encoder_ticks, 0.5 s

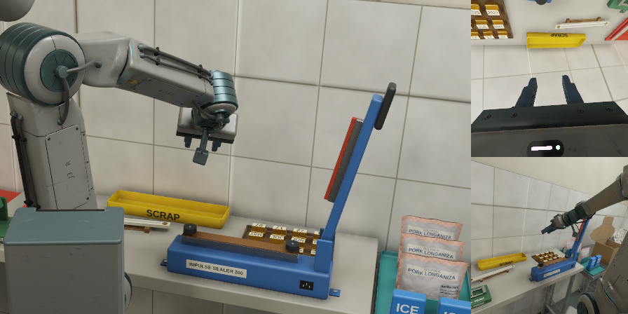R joints 51 -15 1 128 54 47 106, 402 -206 1124, 74 3 -67, 7 99 12, 44. Torso joints 449. Base. Camera -885 -93 1602, 92 -13 -36, -12 -99 5
2634,1880,2059,3504,2659,2588,3252,44,449,0,0,2048

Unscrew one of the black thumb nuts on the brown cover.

2654,1925,2150,3486,2445,2570,3436,44,449,0,0,2048
